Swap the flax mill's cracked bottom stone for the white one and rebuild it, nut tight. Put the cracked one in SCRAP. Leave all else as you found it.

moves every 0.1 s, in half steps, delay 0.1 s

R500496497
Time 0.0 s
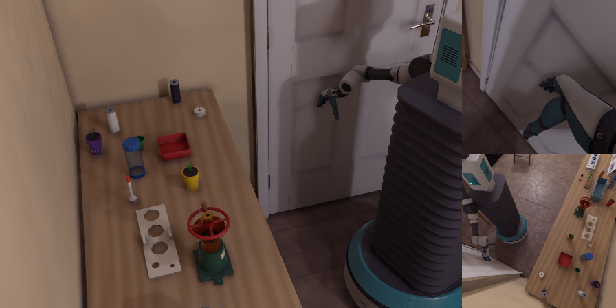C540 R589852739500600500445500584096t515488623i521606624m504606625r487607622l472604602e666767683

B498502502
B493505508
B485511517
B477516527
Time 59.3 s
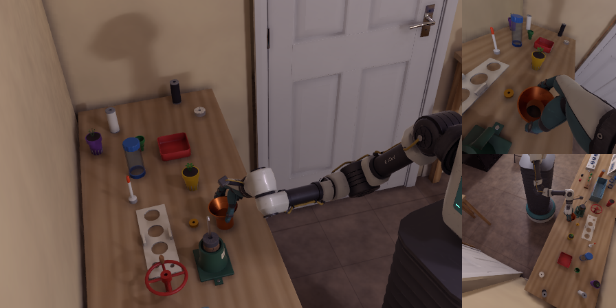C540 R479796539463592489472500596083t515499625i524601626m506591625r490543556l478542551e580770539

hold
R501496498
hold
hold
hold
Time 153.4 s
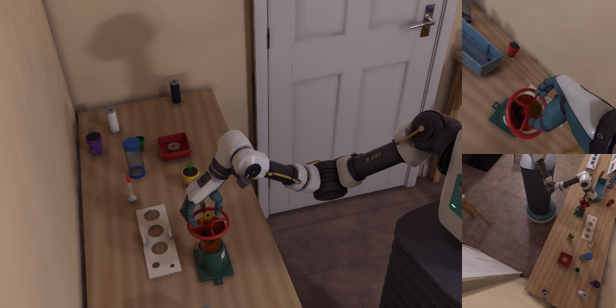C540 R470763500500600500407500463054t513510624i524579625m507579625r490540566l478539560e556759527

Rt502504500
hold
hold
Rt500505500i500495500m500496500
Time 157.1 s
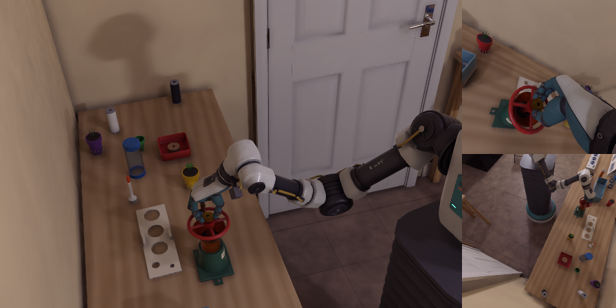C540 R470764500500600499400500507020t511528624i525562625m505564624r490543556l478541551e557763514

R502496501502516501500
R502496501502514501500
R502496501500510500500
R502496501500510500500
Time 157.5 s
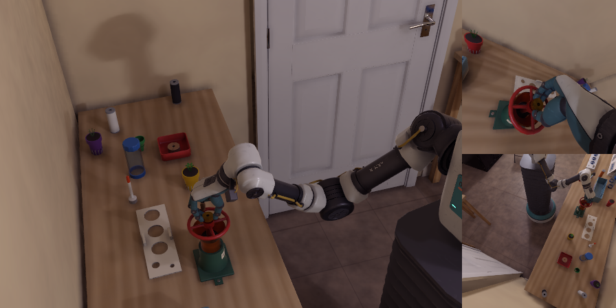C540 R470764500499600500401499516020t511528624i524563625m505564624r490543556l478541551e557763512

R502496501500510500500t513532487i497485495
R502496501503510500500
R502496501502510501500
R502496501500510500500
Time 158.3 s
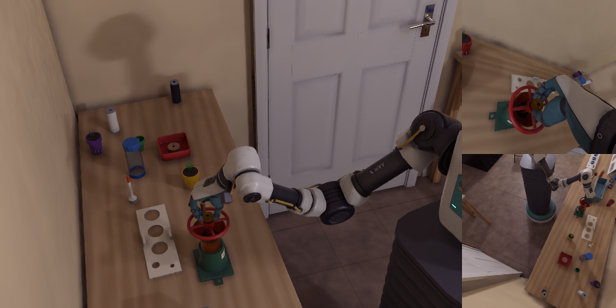C540 R470764500500600500404500528021t513528624i524563625m506564624r490543556l478541551e556763508

R502496501502516501500
R503496500502522501500
R503496500500500500500
hold
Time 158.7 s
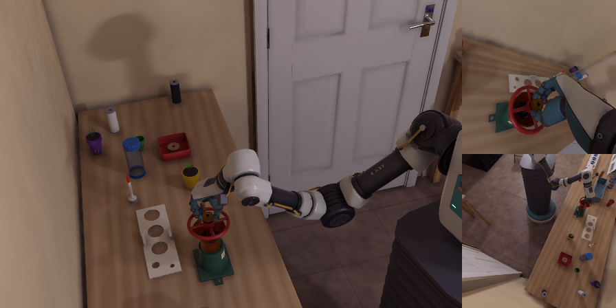C540 R470764500499600500407500538019t521530624i524562624m505565625r490543556l478541551e556763505

Rt496523491i497486495m500484493
Rt490515494m500486495
Rt489510496
Rt492510496i499489496
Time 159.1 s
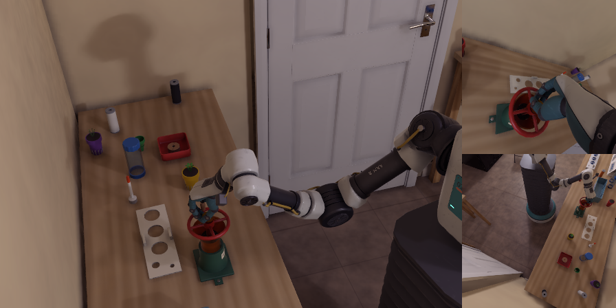C540 R469764500499600499406500533000t530549618i522558624m505561624r490543556l478541551e556763506

R510490503t492506497i499492497m500490495r500500501l500500501
R510484503t491491503i500502500m501499499r500498503
R510476503500496500500t489474506i501513501m501509500r500498506l501498504
R512470501503490500500t489470507i501515501m501512501r500498508l501498507
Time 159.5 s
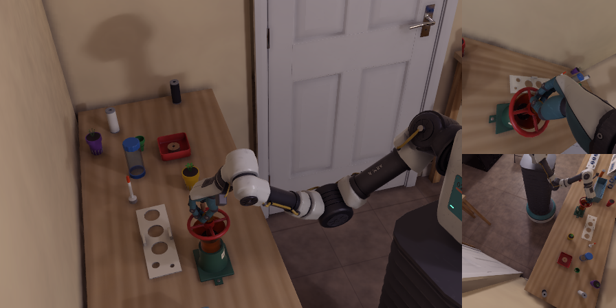C540 R469763500500600499406500533000t530548618i523560624m505563624r490541558l478541552e555763506

R514478505503484500500t486467506i501514501m501512501r500499507
R511488506501478498500t488482502i500506501m501506501
R506496505500474500500t495496500l500500502
R503498500500472500500t499503500
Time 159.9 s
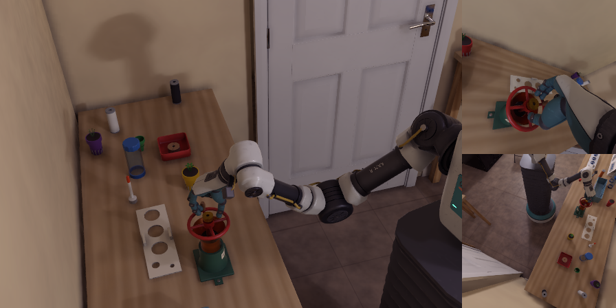C540 R471759501500600501403500523043t516516625i524574625m506575625r490540565l479539558e555762509

R502498497500472500500m500499500
R502494497500472500500
R504494498498472499500
R506496499500474500500
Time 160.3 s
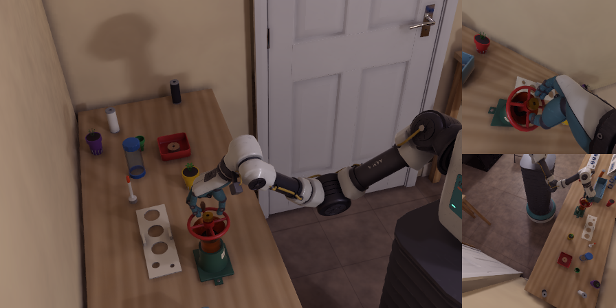C540 R471760501500600501400500504040t515519625i524574626m507574625r490540566l479539559e555762516

R503500500500480500500
R503506500
R501510498
R504512498
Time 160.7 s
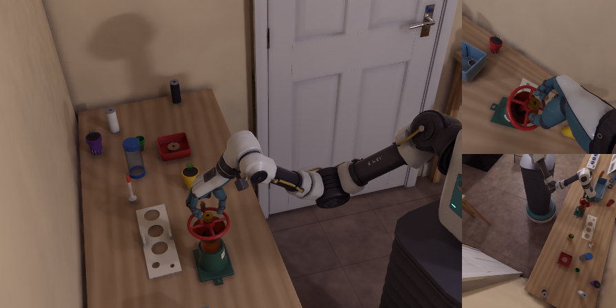C540 R471761501500600501401500490040t515519625i524574626m507574625r490540566l479539559e556761521

R504510498
R503508500
hold
hold
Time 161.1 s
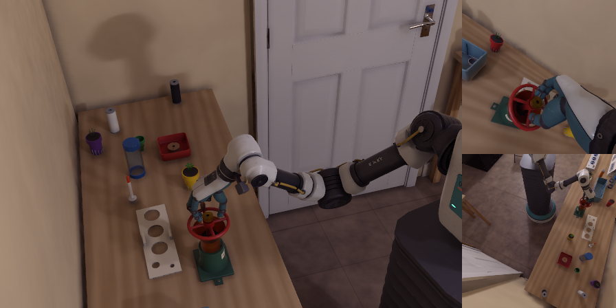C540 R471763501500600501401500490040t515519625i524574626m507574625r490540566l479539559e557762521

hold
Rt500505500i500494500m500495500
hold
Rt500505500i500494500m500495500
Rt500505500i500499500m500495500
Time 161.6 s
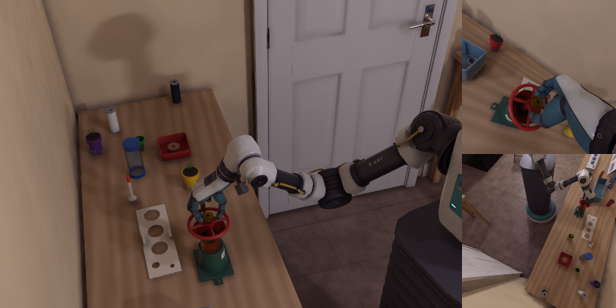C540 R471764501500600501401500490034t515522625i524571626m507571625r490540566l479539559e557762521

Rt500505500m500499500
Rt500505500
Rt500505499i500499499
Rt500505499m500500499
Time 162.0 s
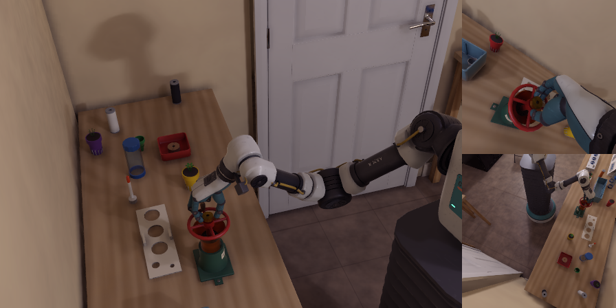C540 R471763501500600501401500490026t515529625i524571626m507570626r490540566l479539559e557762521

Rt500504500
Rt500505498i499495499m500495498
Rt501516495i499489498m499489497r500501498l500500498
Rt503526489i498483496m499484495r500500497l501500497
R504496498499508502500t504528488i498483495m499485494
R504496498499518502500t504528488m500487495r500500497l501501498
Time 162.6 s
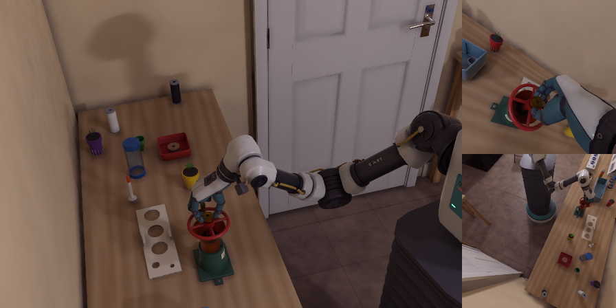C540 R471764501500600501400500490021t515532624i524569625m506566625r490540564l479539557e557762521

R504496498500524500500r500500497l501501498
R502496497500526500500i497483495l500500498
R502496497500524500500t506527489r500500497l500500498
R504496498500522500500
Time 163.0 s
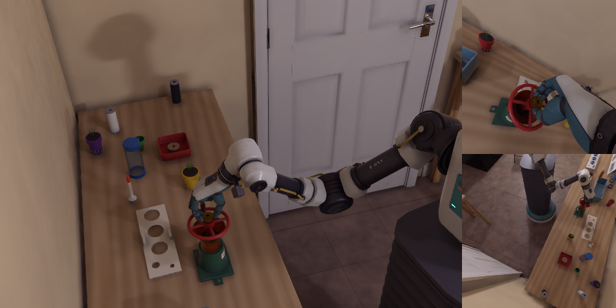C540 R471764501500600500400500504020t512532623i525568625m506567625r490540561l479540555e557763517

R503496500501518498500t509528489m499486495r500501497l500501498
R503496500503514500500
R504494501502510501500t512528488r500501498l500501498
hold
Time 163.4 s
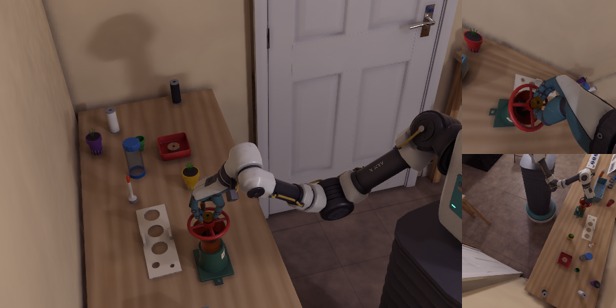C540 R471764501500600501402500518020t510533623i525568625m505567625r490541558l478541552e557764512

hold
R503496500500508500500t512528488r500501499l500501499
R503496500500516500500
R503496500500518500500
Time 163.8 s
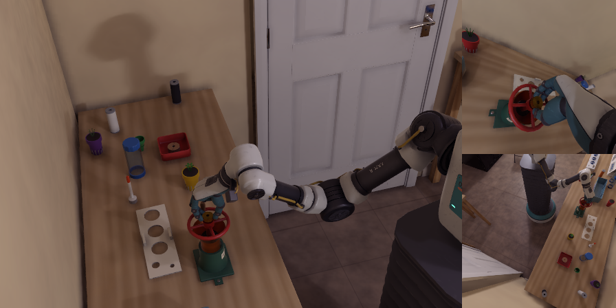C540 R471764501500600500402500522020t513532624i525568625m505567625r490541557l478542551e557764510

R503496500500516500500r499502499
R503496502500512500500
R503496502
hold
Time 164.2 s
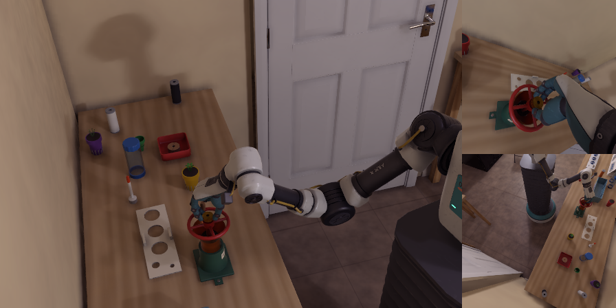C540 R471764500500600500405500530021t513532624i525568625m505567625r490543556l478542551e557764508

hold
R503496500500500500500
hold
hold
hold
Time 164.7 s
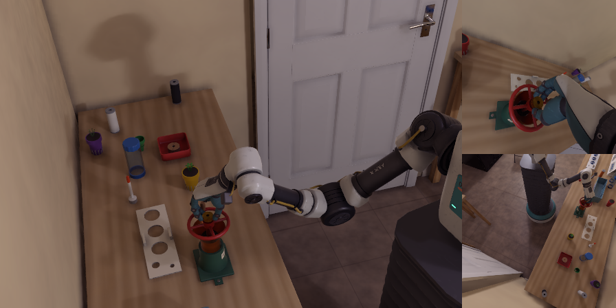C540 R471764500500600500404500530021t513532624i525568625m505567625r489543556l478542551e557764508

Rt507518494i497490498m500491497
Rt501503500i500498500m500498500
Rt500498500i500502500m500502500
Rt500496500i500504500m500503500
Rt501490500i499508500m500508500r500499501l500499501
Rt502484500i499513500m500511500r500499502l501497503
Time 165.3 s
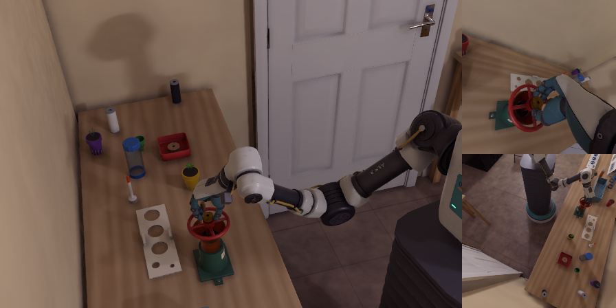C540 R471764501500600500405500530027t513529624i525571626m505570626r489543556l478542551e557764508

Rt502488500i499507499m501507499r500498506l501497504
Rt501494500i499501499m501502499r500499504l500499504
Ri499497500r500499506l500500503
Rr500499505
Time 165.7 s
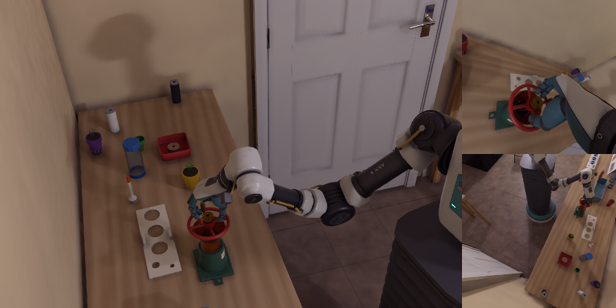C540 R471764501500600500405500530048t515516624i524579625m506578625r490541561l478540555e557764508

R503488500l501500502
R504464501500502500500
R506444502499504502500r500500501l501500502
R509436502491510506500
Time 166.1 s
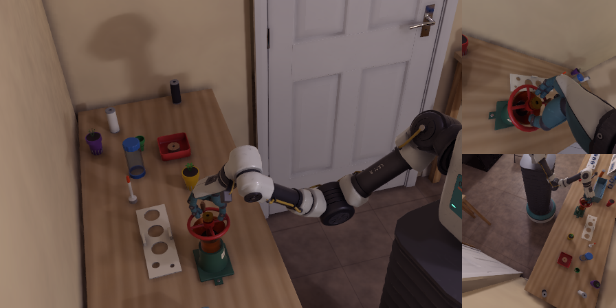C540 R471761501500600500405500531047t515516624i523577625m506578625r490540565l478540557e555763507

R513440502483518510500l500500502
R518448503478522513500
R522454504476522512500
R523460502476520512500
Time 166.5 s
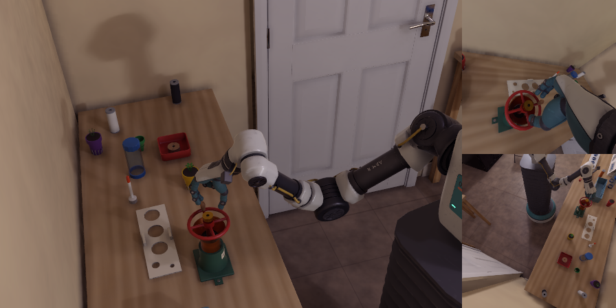C540 R473750501493599490409498541047t515516624i523577625m506578625r490540566l478540559e553760509

R526462502476520512500
R527462500478522513500
R530460503478522513500
R532460501480518510500
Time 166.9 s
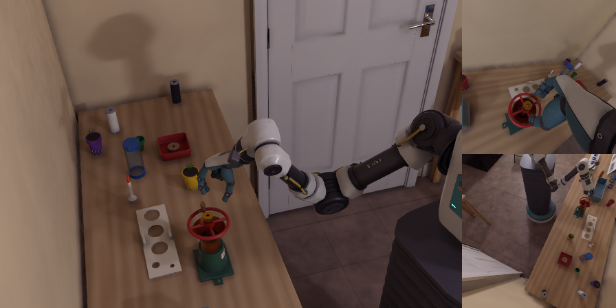C540 R478741501480594474417498556047t515516624i523577625m506578625r490540566l478540559e554760516

R529466502485514506500
R518478499492508504500
hold
hold
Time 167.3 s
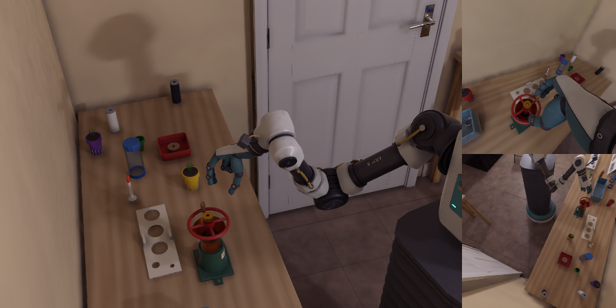C540 R482736501473591468423500563047t515516624i523577625m506578625r490540566l478540559e554760518

hold
hold
hold
hold
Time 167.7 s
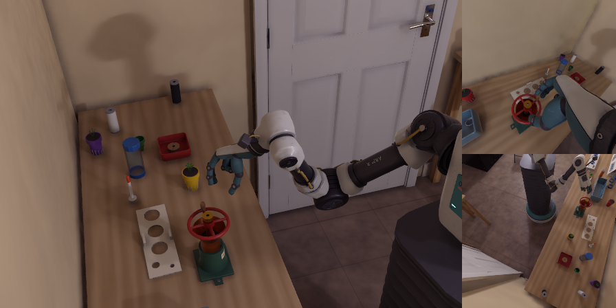C540 R482736501473591467422500563047t515516624i523577625m506578625r490540566l478540559e554760518

hold
hold
hold
hold
